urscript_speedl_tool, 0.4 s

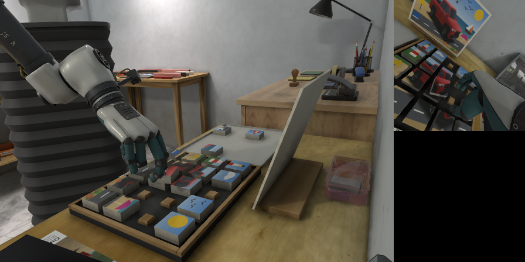R -113 225 490, 0 100 1, 84 0 -54, 43, tips 15 18 124, 24 76 125, 6 76 125, -10 41 66, -21 39 60. Base. Camera 292, -2 29 96, 100 5 0

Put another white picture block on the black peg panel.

speedl(in_tool([0.030, 0.006, -0.014, -0.01, 0.00, 0.81]), a=5)
rq_move(121)
set_thumb([0.000, 0.000, 0.000])
set_index([0.000, 0.000, 0.000])
set_middle([0.000, 0.000, 0.000])
set_ring([0.000, 0.000, 0.000])
set_little([0.000, 0.000, 0.000])
set_base([0.000, 0.000, 0.000])
